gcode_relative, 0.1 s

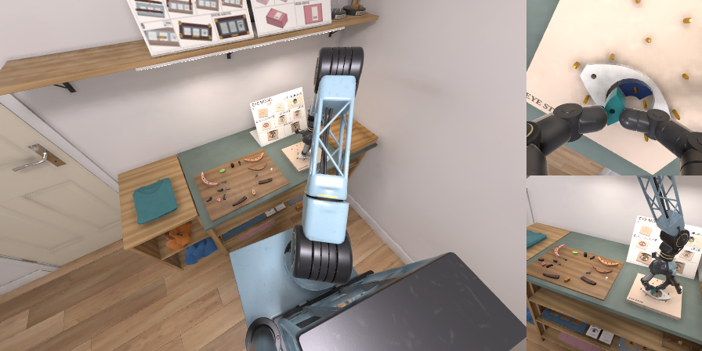R 657 -381 59, -7 3 -100, 63 -78 -7, 11, tips 0 -19 158, 30 115 165, 0 15 160, -30 117 164. Camera 8 176 904, 55 -21 -81, -36 -93 0

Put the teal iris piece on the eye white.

G91 G1 X0.1 Y0.1 Z-1.9 A0.0 B0.0 C0.0 S0.0
